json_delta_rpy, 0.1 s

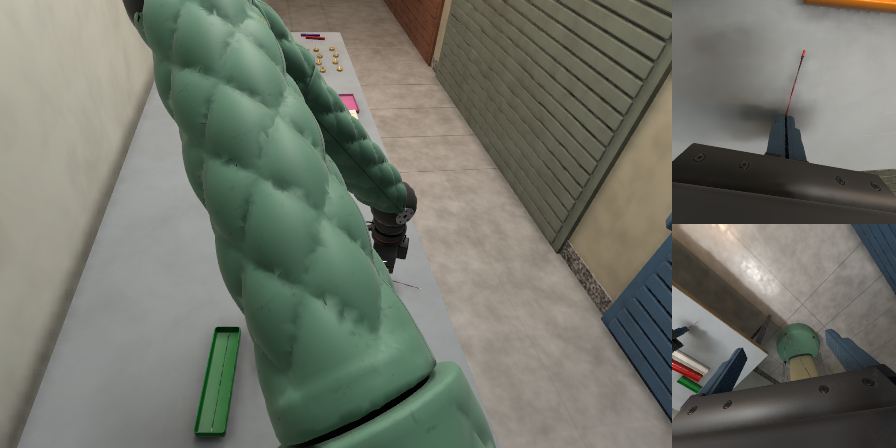R 641 32 370, 0 0 -100, 0 -100 0, 110. L 636 487 26, 0 -1 -100, 97 26 -1, 1. Camera 34 334 751, 66 29 -69, 45 -89 5

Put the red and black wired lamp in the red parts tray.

{"right": {"position": {"x": -0.4, "y": -0.2, "z": 0.2}}, "left": {"position": {"x": -2.7, "y": 1.5, "z": 14.2}, "rotation": {"roll": 0.1, "pitch": -0.1, "yaw": -1.0}, "grip": 0.04}}
